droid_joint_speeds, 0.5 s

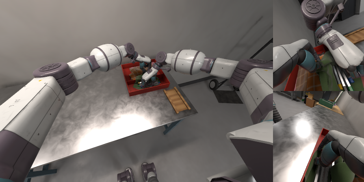R joints 81 52 -84 87 115 -66 -67, 619 -233 32, -22 0 -98, -3 100 1, 19, tips 21 30 153, 23 86 155, 9 55 93. L joints 91 6 -90 59 112 -47 -43, 749 -257 89, -13 -15 -98, -14 98 -14, 0, tips 20 -48 151, 25 -66 153, 8 -56 79. Torso joints 512. Base. Head -14 54. Camera 163 -18 673, 56 -14 -81, -25 -97 0

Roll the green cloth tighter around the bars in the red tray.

[-0.02, 0.03, 0.02, -0.02, 0.02, -0.04, -0.05, 0.84, 0.000, 0.000, 0.000, 0.000, 0.000, 0.000, 0.000, 0.000, 0.000, 0.00, 0.00, 0.00, 0.00, 0.00, 0.00, 0.00, 1.00, 0.000, 0.000, 0.000, 0.000, 0.000, 0.000, 0.000, 0.000, 0.000, 0.000, 0.000, 0.000, 0.000, 0.00, 0.00]
